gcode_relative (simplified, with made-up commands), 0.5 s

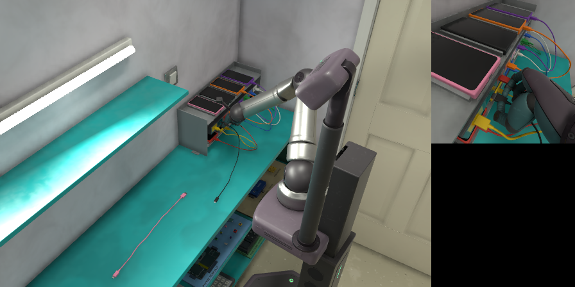R 596 -299 926, 46 12 -88, 20 -98 -3, 5, tips 19 32 107, 18 59 108, 6 45 63, -10 43 56, -22 42 51. Base. Camera -342 1022 2165, 46 -61 -64, -79 -61 1

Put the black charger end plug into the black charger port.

G91 G1 X5.5 Y1.5 Z0.3 A0.0 B0.0 C0.0 S0.0
